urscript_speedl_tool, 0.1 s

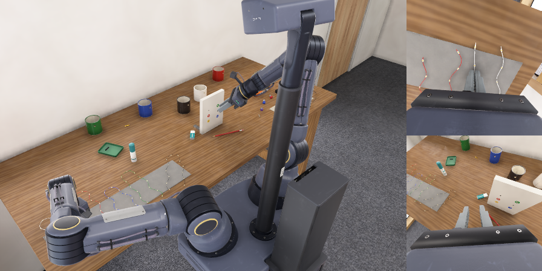R 89 790 1243, -69 71 18, 25 0 97, 24. L -440 996 735, 1 100 -1, -58 0 -81, 2. Base. Camera 1011, 1 61 80, 100 -1 0

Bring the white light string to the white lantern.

speedl(in_tool([0.000, 0.000, 0.000, 0.00, 0.00, 0.00]), a=5) # right
rq_move(199) # right
speedl(in_tool([0.000, 0.000, 0.000, 0.00, 0.00, 0.00]), a=5) # left
rq_move(255) # left
set_base([0.000, 0.000, 0.00])
